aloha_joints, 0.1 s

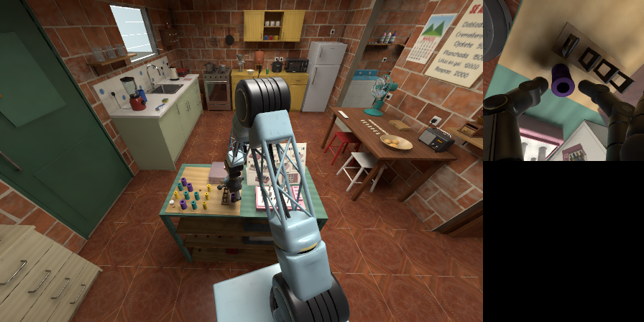R joints -4 38 2 117 -2 19 -6, 655 60 932, 9 2 -100, 97 22 9, 45, tips 0 -35 176, 30 124 158, 0 33 178, -30 125 157. Torso joints 605. Base. Head -15 41. Camera 22 181 1765, 73 -20 -65, -27 -96 0
[-0.066, 0.669, 0.036, 2.049, -0.036, 0.330, -0.099, 0.30, 0.000, -0.035, 0.176, 0.030, 0.124, 0.158, 0.000, 0.033, 0.178, -0.030, 0.125, 0.157, 0.605, 0.000, 0.000, 0.000, -0.269, 0.708]

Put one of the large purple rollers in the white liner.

[-0.068, 0.674, 0.034, 2.051, -0.037, 0.322, -0.098, 0.30, 0.000, -0.035, 0.176, 0.030, 0.126, 0.156, 0.000, 0.033, 0.178, -0.030, 0.124, 0.158, 0.605, 0.000, 0.000, 0.000, -0.269, 0.709]
